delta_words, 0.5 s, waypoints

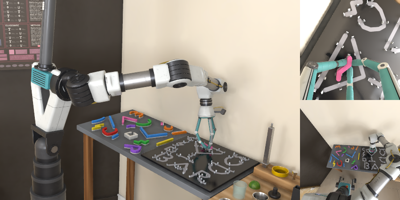R 319 797 1665, 10 97 -23, -72 -9 -69, 8, tips 0 -13 199, 8 4 199, -8 4 198. Base. Camera 833, 2 32 95, 100 -5 0

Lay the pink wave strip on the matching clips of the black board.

R down 6 tipaway 0 close 2t500515495i489487494m511489495 B500500500
